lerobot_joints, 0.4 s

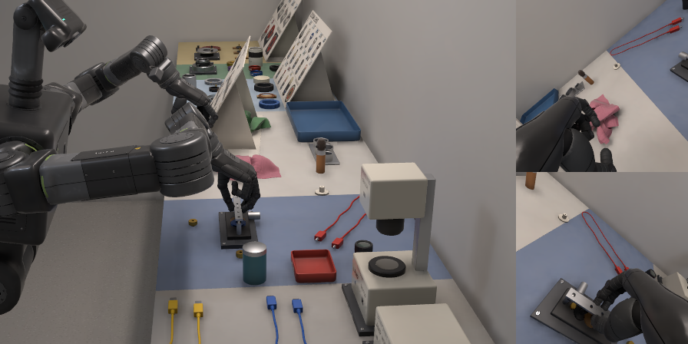R joints 112 19 -96 112 -118 87 -84, 487 4 63, 0 0 -100, 100 -2 0, 11, tips 15 33 124, 23 59 125, 6 59 125, -10 40 58, -21 40 53. L joints 75 78 -35 136 78 -93 52, 399 302 138, 0 0 -100, -100 0 0, 22, tips 17 -21 107, 17 -72 107, 6 -43 75, -10 -40 66, -22 -39 60. Torso joints 174. Base. Camera 381 -1491 733, 9 93 -37, 99 -10 0
{"right_j1.pos": 111.6, "right_j2.pos": 19.3, "right_j3.pos": -95.7, "right_j4.pos": 112.2, "right_j5.pos": -117.8, "right_j6.pos": 87.0, "right_j7.pos": -84.1, "right_grip.pos": 11, "right_thumb_x.pos": 15.0, "right_thumb_y.pos": 33.4, "right_thumb_z.pos": 124.4, "right_index_x.pos": 23.2, "right_index_y.pos": 59.0, "right_index_z.pos": 125.2, "right_middle_x.pos": 6.0, "right_middle_y.pos": 58.9, "right_middle_z.pos": 125.3, "right_ring_x.pos": -9.6, "right_ring_y.pos": 40.1, "right_ring_z.pos": 58.0, "right_little_x.pos": -21.2, "right_little_y.pos": 39.9, "right_little_z.pos": 52.7, "left_j1.pos": 74.9, "left_j2.pos": 78.2, "left_j3.pos": -35.5, "left_j4.pos": 135.9, "left_j5.pos": 77.7, "left_j6.pos": -92.6, "left_j7.pos": 51.9, "left_grip.pos": 23, "left_thumb_x.pos": 16.9, "left_thumb_y.pos": -21.2, "left_thumb_z.pos": 106.8, "left_index_x.pos": 16.6, "left_index_y.pos": -72.3, "left_index_z.pos": 107.4, "left_middle_x.pos": 6.0, "left_middle_y.pos": -43.4, "left_middle_z.pos": 74.5, "left_ring_x.pos": -9.9, "left_ring_y.pos": -40.1, "left_ring_z.pos": 66.2, "left_little_x.pos": -21.6, "left_little_y.pos": -38.8, "left_little_z.pos": 59.6, "t1.pos": 174.3, "forward.pos": 0.0, "left.pos": 0.0, "turn_left.pos": 0.0}

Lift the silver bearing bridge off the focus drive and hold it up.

{"right_j1.pos": 113.2, "right_j2.pos": 19.5, "right_j3.pos": -94.2, "right_j4.pos": 111.8, "right_j5.pos": -115.6, "right_j6.pos": 88.0, "right_j7.pos": -85.3, "right_grip.pos": 0, "right_thumb_x.pos": 17.2, "right_thumb_y.pos": 56.2, "right_thumb_z.pos": 115.5, "right_index_x.pos": 21.6, "right_index_y.pos": 49.0, "right_index_z.pos": 121.8, "right_middle_x.pos": 5.4, "right_middle_y.pos": 47.2, "right_middle_z.pos": 119.6, "right_ring_x.pos": -10.1, "right_ring_y.pos": 42.6, "right_ring_z.pos": 56.1, "right_little_x.pos": -21.0, "right_little_y.pos": 40.6, "right_little_z.pos": 51.4, "left_j1.pos": 74.9, "left_j2.pos": 78.2, "left_j3.pos": -35.5, "left_j4.pos": 136.0, "left_j5.pos": 77.7, "left_j6.pos": -92.6, "left_j7.pos": 51.9, "left_grip.pos": 23, "left_thumb_x.pos": 16.9, "left_thumb_y.pos": -20.2, "left_thumb_z.pos": 106.5, "left_index_x.pos": 16.4, "left_index_y.pos": -72.8, "left_index_z.pos": 107.5, "left_middle_x.pos": 6.0, "left_middle_y.pos": -43.5, "left_middle_z.pos": 74.9, "left_ring_x.pos": -10.0, "left_ring_y.pos": -40.5, "left_ring_z.pos": 66.1, "left_little_x.pos": -21.4, "left_little_y.pos": -38.8, "left_little_z.pos": 59.7, "t1.pos": 174.3, "forward.pos": 0.1, "left.pos": 0.0, "turn_left.pos": 0.0}
